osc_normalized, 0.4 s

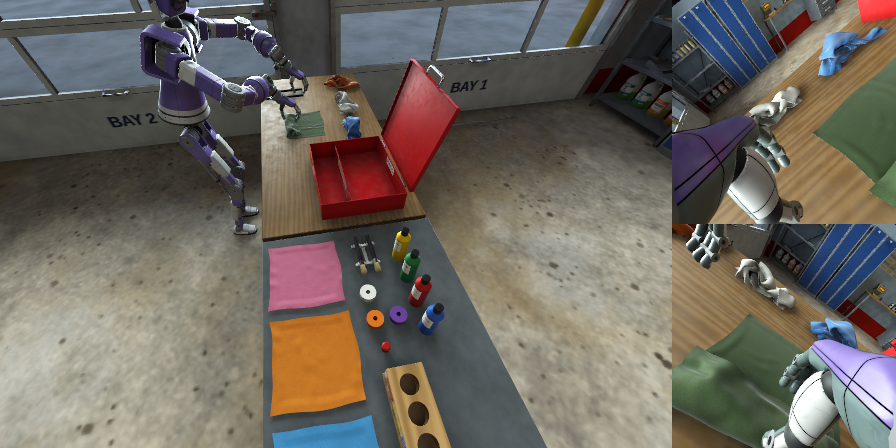R 483 -60 915, -1 0 -100, 100 5 -1, 56, tips 15 12 124, 21 82 125, 4 82 125, -13 82 122. L 546 159 958, 0 0 -100, -99 14 0, 43, tips 15 -18 124, 21 -76 125, 4 -76 125, -12 -77 121. Base. Camera 578 -1569 1734, 6 64 -76, 99 -12 -2

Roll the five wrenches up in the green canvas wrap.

[0.282, -0.084, 0.147, 0.000, -0.006, -0.065, 0.09, 0.000, 0.052, 0.000, 0.000, -0.029, 0.000, 0.000, -0.018, 0.000, 0.000, -0.025, 0.000, 0.013, -0.148, 0.001, -0.003, 0.002, 0.152, 0.10, 0.000, 0.000, 0.000, 0.000, 0.000, 0.000, 0.000, 0.000, 0.000, 0.000, 0.000, 0.000, 0.000, 0.000, 0.000]
